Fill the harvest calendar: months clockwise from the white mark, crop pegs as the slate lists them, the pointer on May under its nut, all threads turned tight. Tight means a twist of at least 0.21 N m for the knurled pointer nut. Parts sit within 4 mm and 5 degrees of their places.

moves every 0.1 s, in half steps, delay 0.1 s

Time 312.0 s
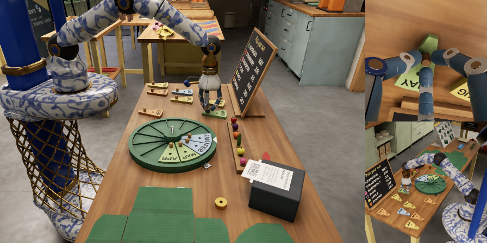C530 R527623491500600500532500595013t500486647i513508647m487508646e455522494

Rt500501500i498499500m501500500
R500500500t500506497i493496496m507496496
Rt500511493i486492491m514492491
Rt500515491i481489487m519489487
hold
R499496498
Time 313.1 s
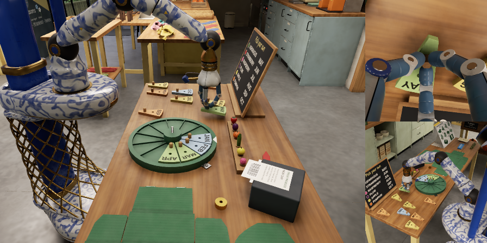C530 R525616488500600500541500591007t500490646i510506646m489506646e452517494

R439420410496580502500
R433446397496590500500
R428474393496594500500
R427490391494596501500
R428496393493596499500
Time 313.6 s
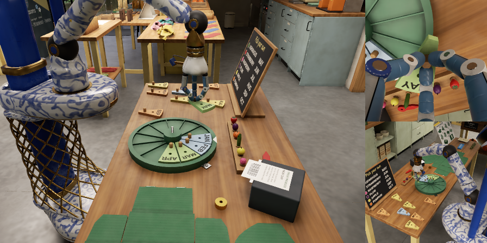C530 R509599464499600497591503540007t500490646i510506646m489506646e440504491

R428500393492596497500
R431500394492592497500
R435498401492586497500
R440502412494578497500
R456516433494560497500
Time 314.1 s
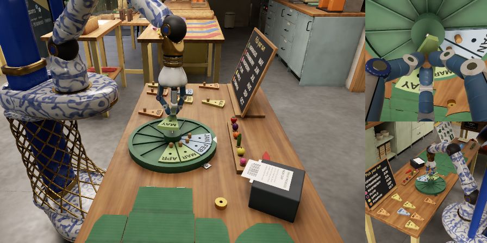C530 R490599436496600493590501456007t500490646i510506646m489506646e435502486

R471534454495540498500
R484556479497520499500
R494568492
R499556498498502501500
R501536502
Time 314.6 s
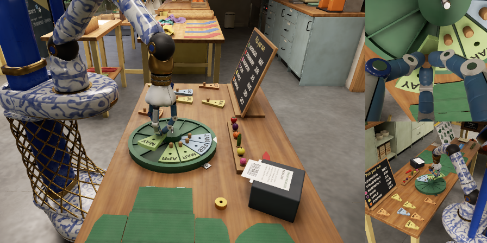C530 R483610425495599492570498429007t500490646i510506646m489506646e438507481

R501516502
hold
R500500500
hold
R500502500
R498510501502500499500e506504499
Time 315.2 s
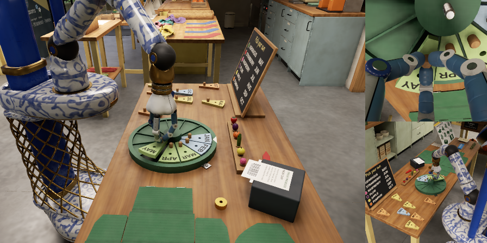C530 R483615425494599491570498428007t500490646i510506646m489506646e440509481

R499518503504500498500e507508496
R501518502504500498500
R500512500
R502506504
R503504505502500499500
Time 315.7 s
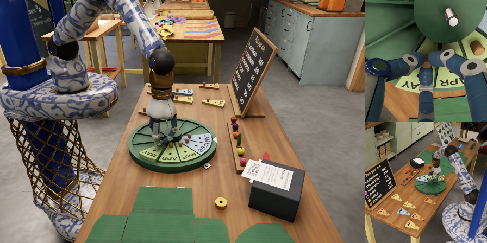C530 R483619425495600493570498428007t500490646i510506646m489506646e441511480

R503502505
R503502505504500498500
R501504502506500495500
R495504496508500494500
R495504496507500496500
